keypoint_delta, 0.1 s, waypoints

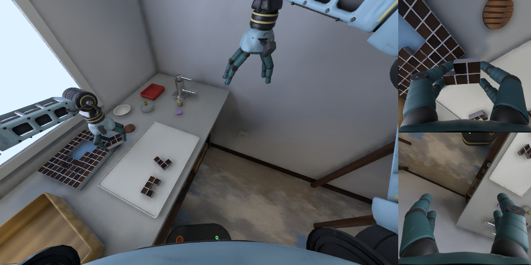R 156 232 418, 0 100 0, -100 0 -5, 112, tips 19 -66 131, 19 66 131, -19 66 131, -19 -66 131. L -379 494 354, 1 100 0, 85 -1 53, 42, tips 19 33 130, 19 -25 130, -19 -45 131, -19 36 131. Base. Camera 1367, 0 78 62, 100 0 0

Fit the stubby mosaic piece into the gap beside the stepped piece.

R500500500501500500501500500 L393502490491501458504501540t500489498i500509498m500525498r500481497 B500500500
